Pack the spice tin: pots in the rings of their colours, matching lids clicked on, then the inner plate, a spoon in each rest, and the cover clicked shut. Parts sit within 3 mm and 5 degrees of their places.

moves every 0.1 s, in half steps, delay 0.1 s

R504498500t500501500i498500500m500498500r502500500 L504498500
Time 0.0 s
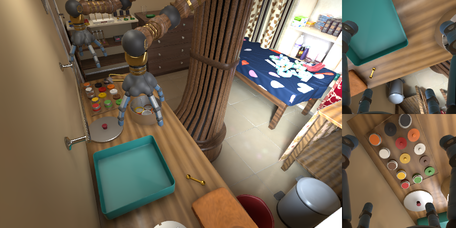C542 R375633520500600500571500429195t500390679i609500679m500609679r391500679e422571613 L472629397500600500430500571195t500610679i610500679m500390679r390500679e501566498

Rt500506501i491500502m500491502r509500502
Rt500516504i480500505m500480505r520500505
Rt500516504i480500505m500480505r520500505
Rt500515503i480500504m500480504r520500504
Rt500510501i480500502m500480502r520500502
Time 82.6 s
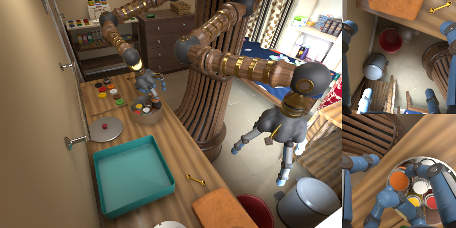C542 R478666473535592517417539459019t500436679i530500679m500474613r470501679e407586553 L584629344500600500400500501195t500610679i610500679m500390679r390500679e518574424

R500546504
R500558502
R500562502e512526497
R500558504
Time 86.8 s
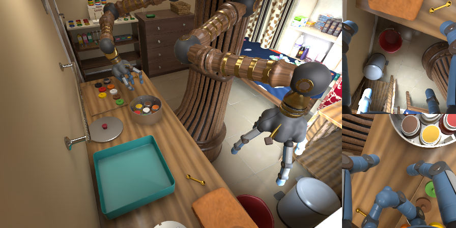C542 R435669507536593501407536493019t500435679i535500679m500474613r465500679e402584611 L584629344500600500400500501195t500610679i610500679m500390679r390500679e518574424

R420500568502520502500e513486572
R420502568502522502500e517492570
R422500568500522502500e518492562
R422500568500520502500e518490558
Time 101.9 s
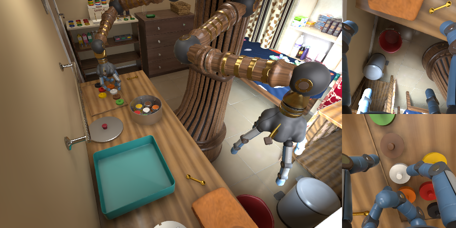C542 R399685524512599493415514550019t500436679i534500679m500474613r465500679e405581627 L583629344500600500400500501195t500610679i610500679m500390679r390500679e518574424

R504498498
hold
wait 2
Ri492500501r508500501
hold
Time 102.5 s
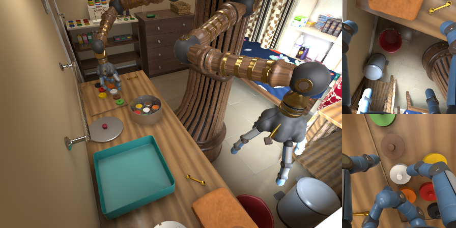C542 R399685523512599493415514550019t500436679i533500679m500474613r466500679e405582626 L583629344500600500400500501195t500610679i610500679m500390679r390500679e518574424

Ri492500500r508500500
Ri493500499r508500499
hold
hold
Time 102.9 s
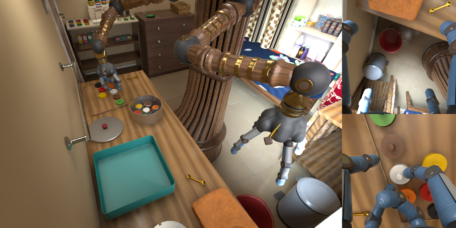C542 R399685523512599493415514550019t500436679i524500679m500474613r476500679e405582626 L583629344500600500400500501195t500610679i610500679m500390679r390500679e518574424

hold
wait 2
R502508502
R502520502500498502500e499508490
R502522502e499508490
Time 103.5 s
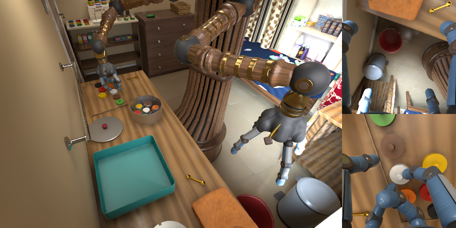C542 R399686524513599493415514550019t500436679i523500679m500474613r478500679e405582626 L583629344500600500400500501195t500610679i610500679m500390679r390500679e518574424

R502516500
hold
hold
hold
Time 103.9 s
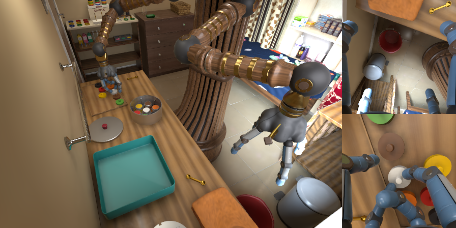C542 R399690524512599493414514550019t500436679i523500679m500474613r478500679e405583625 L583629344500600500400500501195t500610679i610500679m500390679r390500679e518574424

Ri492500500r508500500
hold
Rr506500500
hold
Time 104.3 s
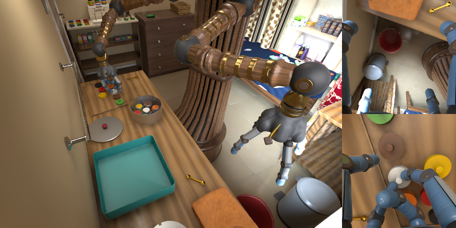C542 R399690524512599493414514550019t500436679i516500679m500474613r484500679e405583625 L583629344500600500400500501195t500610679i610500679m500390679r390500679e518574424

hold
Ri498500499r502500499
Ri497501499r503500499
Ri496501498r504500498
Ri496501498
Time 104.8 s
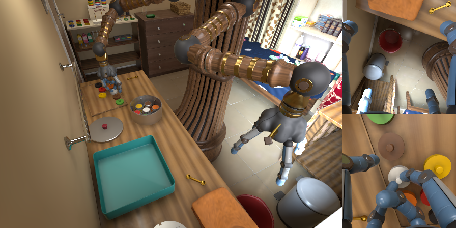C542 R399690524512599493414514550019t500436679i515500679m500474613r485500679e405583625 L583629344500600500400500501195t500610679i610500679m500390679r390500679e518574424

Ri495500498r504499498
hold
hold
R502484500i496499498
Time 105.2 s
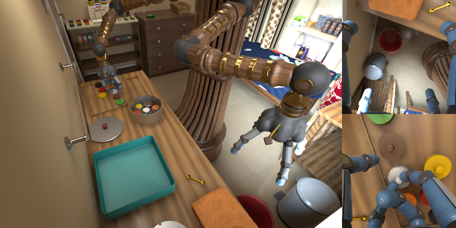C542 R399690524512599493414514550019t500436679i515500679m500474613r485500679e405583625 L583629344500600500400500501195t500610679i610500679m500390679r390500679e518574424

R502468500
R502452502
R502444502e493470505
R502452500e492472499
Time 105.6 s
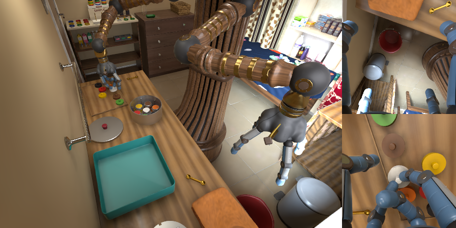C542 R399681524511599493414513549019t500436679i515499679m500474613r485499679e405578627 L583629344500600500400500501195t500610679i610500679m500390679r390500679e518574424

R502466500e494482497
R500482500
hold
R502498500
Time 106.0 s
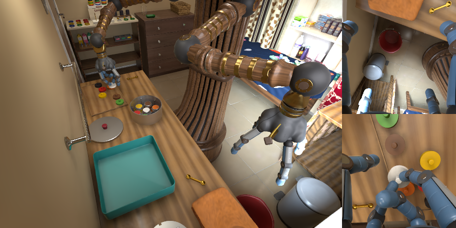C542 R399676524512599493414514550019t500436679i515499679m500474613r485499679e404576628 L583629344500600500400500501195t500610679i610500679m500390679r390500679e518574424

hold
R504496500
R513488493500498500500
R526478481
R546476461500494500500
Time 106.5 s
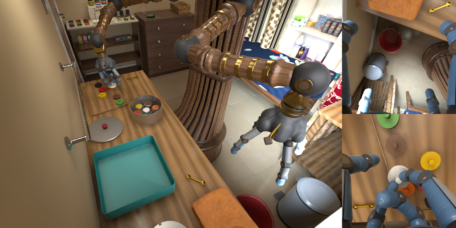C542 R400675522512599493414514549019t500436679i515499679m500474613r485499679e404575627 L583629345500600500400500501195t500610679i610500679m500390679r390500679e518574424

R566478445500490500500e482498444
R577480434500488500500e480498427
R582480428500488500500e482504420
R584482428500488500500e485506412
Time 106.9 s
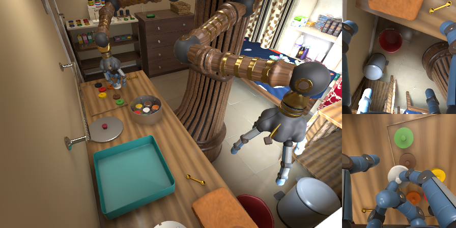C542 R415670510512599494411514543019t500436679i515499679m500474613r485499679e400575613 L583629344500600500400500501195t500610679i610500679m500390679r390500679e518574424

R586484429500488500500e489512410
R584486428498488500500e494512409
R584486430498488498500e496506407
R584484430498488498500
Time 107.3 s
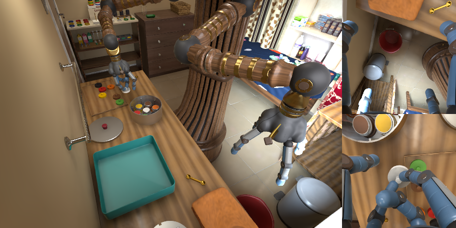C542 R433667493513599495407514534019t500436679i515499679m500474613r485499679e398576593 L583629344500600500400500501195t500610679i610500679m500390679r390500679e518574424

R584486428500488500500
R584488428500488500500e511508395
R584492430498490500500e517506397
R575498438498490500500e522512408
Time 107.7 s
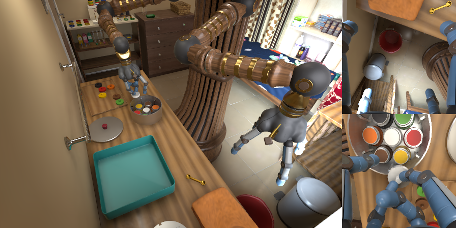C542 R451664477513599497404514526019t500436679i515499679m500474613r485499679e400577571 L584629344500600500400500501195t500610679i610500679m500390679r390500679e518574424

R566506449498490500500e522514422
R544514466
R522518482498498500500
R507512495
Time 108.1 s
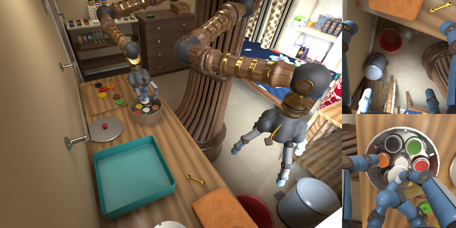C542 R463666467513599497403513520019t500436679i515499679m500474613r485499679e403580559 L584630344500600500400500501195t500610679i610500679m500390679r390500679e518574424

R502504502
hold
hold
hold
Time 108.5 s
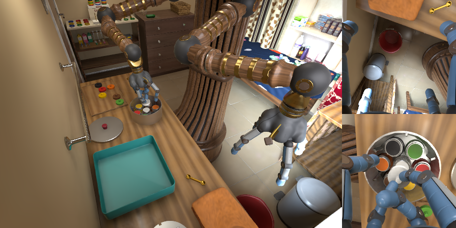C542 R464668466513599497403514520019t500436679i515499679m500474613r485499679e404581558 L584629344500600500400500501195t500610679i610500679m500390679r390500679e518574424

hold
hold
R500500504
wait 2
R500498502
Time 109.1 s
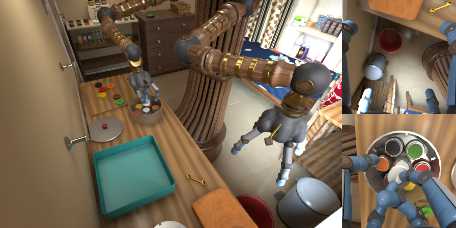C542 R464668467513599497403514520019t500436679i515499679m500474613r485499679e404581559 L584629344500600500400500501195t500610679i610500679m500390679r390500679e518574424

hold
R500506502
R498524502
R498542502500498500500
R500554502e511526495
R500554502e511524495
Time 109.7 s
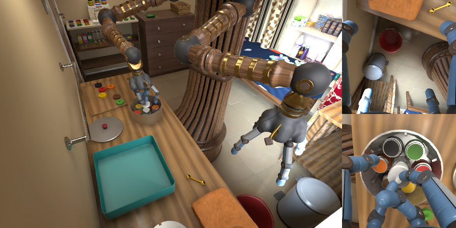C542 R463675466514599497403514519019t500436679i515499679m500474613r485499679e405585558 L584629344500600500400500501195t500610679i610500679m500390679r390500679e518574424

R500542502e508520497
R500528502
R500520502
R500516504
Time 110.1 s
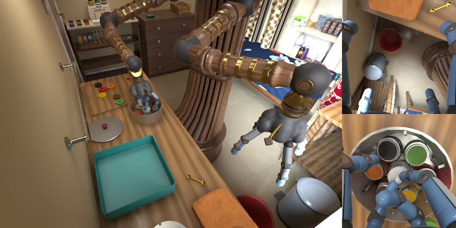C542 R463684466514599497403514519019t500436679i514499679m500474613r485499679e407589558 L584629344500600500400500501195t500610679i610500679m500390679r390500679e518574424

R500518504
R500518504i501502500r500502500
Ri502504501r500504501
R500512502i502505501r500505501
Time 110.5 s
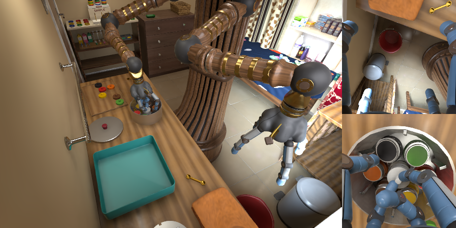C542 R463685466513599497403514519019t500436679i515499678m500474613r485498678e407590558 L584629344500600500400500501195t500610679i610500679m500390679r390500679e518574424

R500502502i502506502r499507502
R498496504i502506502r499507502
R498498504i502505502r499506502
hold
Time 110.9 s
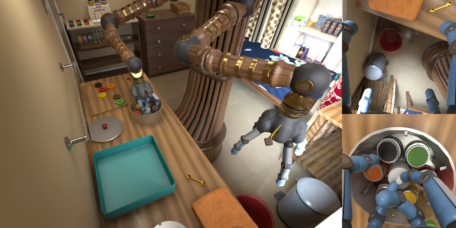C542 R464684466514599497403514519019t500436679i516503679m500474613r485502679e407589558 L584630344500600500400500501195t500610679i610500679m500390679r390500679e518574424

hold
hold
Ri504500500r492500501
Ri507500500
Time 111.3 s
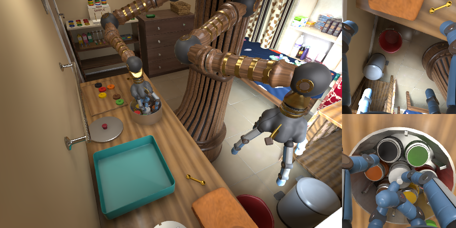C542 R464684466514599497403514519019t500436679i516504680m500474613r486503680e407589558 L584629344500600500400500501195t500610679i610500679m500390679r390500679e518574424

Ri508500501r492499501
Ri507500501r491500500
Ri505500502r490500501
Ri503500503r492501502
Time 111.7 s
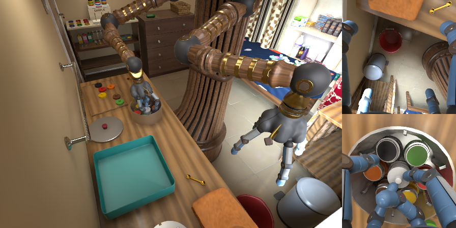C542 R463684466513599497403514519019t500436679i521504679m500474613r480502679e407589558 L584629344500600500400500501195t500610679i610500679m500390679r390500679e518574424

hold
hold
Ri496500500r508500500
Ri495500499
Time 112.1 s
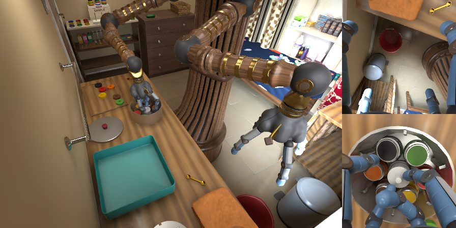C542 R463684466513599497403514519019t500436679i520504681m500474613r474503680e407589558 L584629344500600500400500501195t500610679i610500679m500390679r390500679e518574424

Ri493500499r508501500
Ri494500498r509501499
R500498500i500500499r509501498
R500484500i503500499
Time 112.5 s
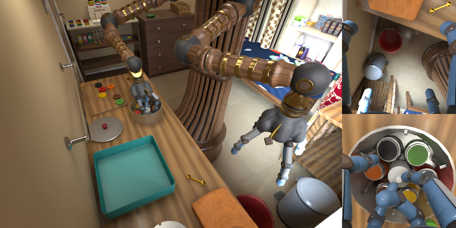C542 R463684467513599497403514519019t500436679i515504680m500474613r482503681e407589558 L584629344500600500400500501195t500610679i610500679m500390679r390500679e518574424

R500466502i505500500r502500498e494482497
R497448506i505500501r496500500e490472501
R493440509500502500500i503498501r492498501e487470509
R478448522500508498500i502497500r492497501e483474526
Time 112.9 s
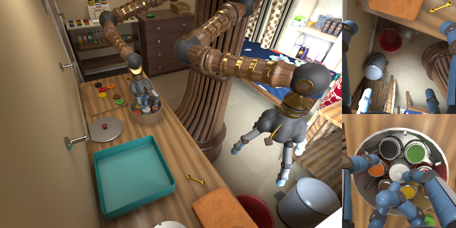C542 R463676467513599497403514519019t500436679i520504680m500474613r485504679e405584560 L584629344500600500400500501195t500610679i610500679m500390679r390500679e518574424

R460462534500512498500i502497499e481480546
R440476550500516498500r497498500e479484570
R425486560500520498500
R421494566500522498500i501499500
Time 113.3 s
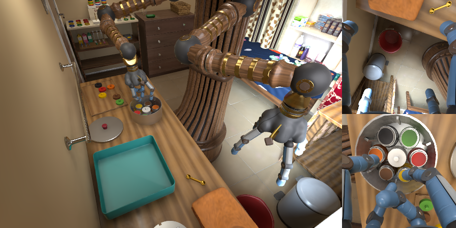C542 R453668475514599495406515529019t500436679i521501679m500474613r479500679e400580575 L584629344500600500400500501195t500610679i610500679m500390679r390500679e518574424

R418498568500522498500e490496591
R420502568500522500500e495494588
R419504566500522500500r499500499e499494586
R419504566500522500500e503496583
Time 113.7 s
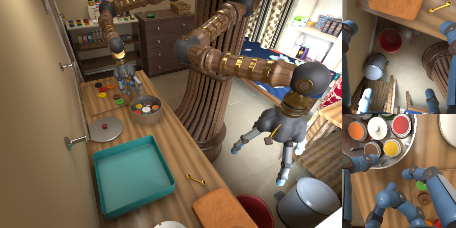C542 R437668488514599493411516543019t500436679i522500679m500474613r478500679e399579592 L584629344500600500400500501195t500610679i610500679m500390679r390500679e518574424

R419504566500522500500e506494577
R421504566500522498500e510498573
R421504566500522498500e513498570
R421506566500522500500e515500566
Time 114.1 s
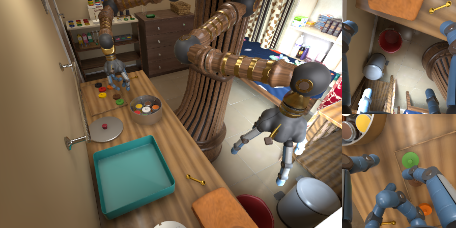C542 R416669504514598489421517559019t500436679i522500679m500474613r478500678e401578615 L584629344500600500400500501195t500610679i610500679m500390679r390500679e518574424

R421506566500524500500e516498560
R421506564500524500500e516498556
R421506564500522500500e517498550
R423506566500522500500e517500546
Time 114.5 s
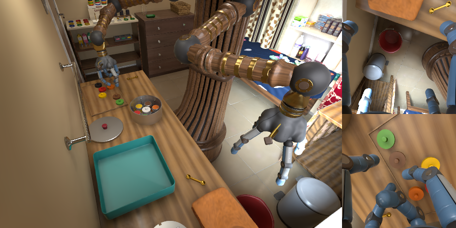C542 R398671518512598487433518572019t500436679i522500679m500474613r478500678e405577630 L583629345500600500400500501195t500610679i610500679m500390679r390500679e518574424

R421506566500522500500e516500540
R421508564500522500500e516502536
R423510564500522502500e515504530
R425518562500522502500e514508524
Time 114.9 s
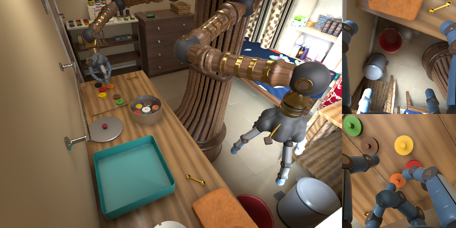C542 R380673532511598484447519582019t500436679i522500679m500474613r478500678e410578639 L583629345500600500400500501195t500610679i610500679m500390679r390500679e518574424

R432524557500520500500e512514515
R447534543500514500500e510520505
R467540529500510502500e506522499
R484540514
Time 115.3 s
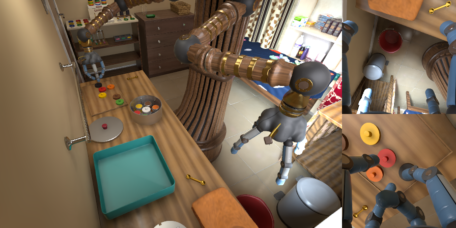C542 R367680543509598483458520588019t500436679i522500679m500474613r478500678e412581642 L583629345500600500400500501195t500610679i610500679m500390679r390500679e518574424

R497534506
R502518500
hold
hold
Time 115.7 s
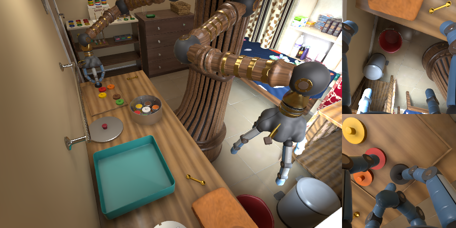C542 R365686545508598483459519589019t500436679i522500679m500474613r478500678e413584641 L583629345500600500400500501195t500610679i610500679m500390679r390500679e518574424

hold
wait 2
R504498498
hold
R504496498
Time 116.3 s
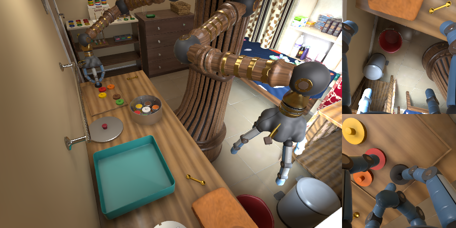C542 R365686544508598483459519589019t500436679i522500679m500474613r478500678e413584641 L583629345500600500400500501195t500610679i610500679m500390679r390500679e518574424

hold
hold
hold
R502510502
